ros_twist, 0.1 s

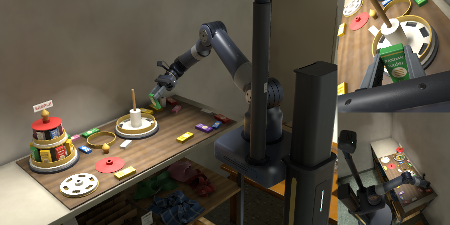R 628 135 143, -11 87 -48, 99 4 -16, 35. Base. Camera -925 1080 890, 76 -50 -42, -57 -82 -6

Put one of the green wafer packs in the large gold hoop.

twist: {linear: {x: -0.018, y: 0.113, z: -0.029}, angular: {x: 0.51, y: -0.58, z: 0.16}}
gripper: {position: 0.030}
cmd_vel: {linear: {x: 0.000, y: 0.000}, angular: {z: 0.00}}
